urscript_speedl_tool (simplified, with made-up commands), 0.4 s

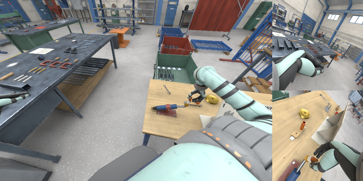R 369 471 376, -35 93 13, 87 37 -33, 22, tips 13 22 104, 20 57 105, 5 57 105. L -477 299 259, 50 31 81, 85 0 -53, 0, tips 12 -34 104, 20 -40 105, 5 -41 105. Base. Head -29 46. Camera 680, 0 72 69, 100 0 0

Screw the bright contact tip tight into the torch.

right: speedl(in_tool([0.000, 0.001, 0.001, 0.00, -0.01, -0.01]), a=5)
right: rq_move(222)
right: set_thumb([0.000, 0.011, 0.001])
right: set_index([-0.001, -0.021, 0.000])
right: set_middle([0.000, -0.017, 0.001])
left: speedl(in_tool([0.000, 0.000, 0.000, 0.00, 0.00, 0.00]), a=5)
left: rq_move(255)
left: set_thumb([0.000, 0.000, 0.000])
left: set_index([0.000, 0.000, 0.000])
left: set_middle([0.000, 0.000, 0.000])
set_base([0.000, 0.000, 0.000])
set_head([0.00, 0.00])
